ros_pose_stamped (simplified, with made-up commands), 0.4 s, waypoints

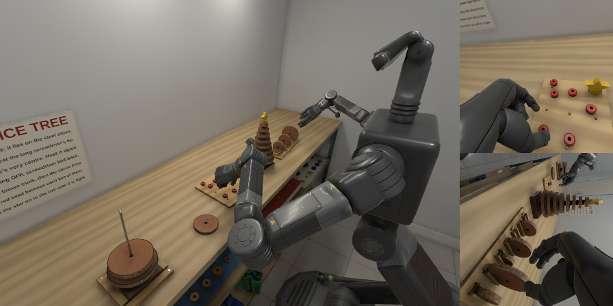R 481 -561 142, 67 5 -74, -7 100 1, 27, tips 15 26 124, 24 68 125, 6 68 125, -10 40 66, -21 39 60. L 509 156 87, 20 -35 -91, -87 -50 0, 21, tips 15 -22 125, 16 -72 126, 6 -43 74, -10 -40 66, -22 -39 60. Base. Camera 22 802 646, 52 -72 -46, -80 -60 2
right_pose: {position: {x: 0.4806, y: -0.5614, z: 0.1425}, orientation: {x: -0.030, y: 0.933, z: 0.015, w: 0.359}}
right_gripper: {position: 0.0274}
right_thumb: {thumb_x: 0.0148, thumb_y: 0.0258, thumb_z: 0.1241}
right_index: {index_x: 0.0239, index_y: 0.0683, index_z: 0.1253}
right_middle: {middle_x: 0.0060, middle_y: 0.0681, middle_z: 0.1254}
right_ring: {ring_x: -0.0096, ring_y: 0.0402, ring_z: 0.0661}
right_little: {little_x: -0.0213, little_y: 0.0391, little_z: 0.0597}
left_pose: {position: {x: 0.5092, y: 0.1565, z: 0.0869}, orientation: {x: 0.846, y: -0.490, z: 0.180, w: 0.104}}
left_gripper: {position: 0.0207}
left_thumb: {thumb_x: 0.0153, thumb_y: -0.0218, thumb_z: 0.1247}
left_index: {index_x: 0.0156, index_y: -0.0718, index_z: 0.1256}
left_middle: {middle_x: 0.0058, middle_y: -0.0433, middle_z: 0.0740}
left_ring: {ring_x: -0.0101, ring_y: -0.0400, ring_z: 0.0661}
left_little: {little_x: -0.0216, little_y: -0.0388, little_z: 0.0596}
base: {forward: 0.0000, left: 0.0000, turn_left: 0.000}

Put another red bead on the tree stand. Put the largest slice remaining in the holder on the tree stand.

right_pose: {position: {x: 0.4805, y: -0.5618, z: 0.1279}, orientation: {x: -0.030, y: 0.933, z: 0.014, w: 0.359}}
right_thumb: {thumb_x: 0.0150, thumb_y: 0.0257, thumb_z: 0.1241}
right_middle: {middle_x: 0.0060, middle_y: 0.0682, middle_z: 0.1254}
right_ring: {ring_x: -0.0097, ring_y: 0.0402, ring_z: 0.0662}
right_little: {little_x: -0.0211, little_y: 0.0392, little_z: 0.0599}
left_pose: {position: {x: 0.5090, y: 0.1561, z: 0.0721}, orientation: {x: 0.846, y: -0.491, z: 0.180, w: 0.104}}
left_thumb: {thumb_x: 0.0154, thumb_y: -0.0217, thumb_z: 0.1247}
left_index: {index_x: 0.0155, index_y: -0.0716, index_z: 0.1256}
left_middle: {middle_x: 0.0057, middle_y: -0.0434, middle_z: 0.0742}
left_ring: {ring_x: -0.0102, ring_y: -0.0399, ring_z: 0.0655}
left_little: {little_x: -0.0213, little_y: -0.0387, little_z: 0.0597}
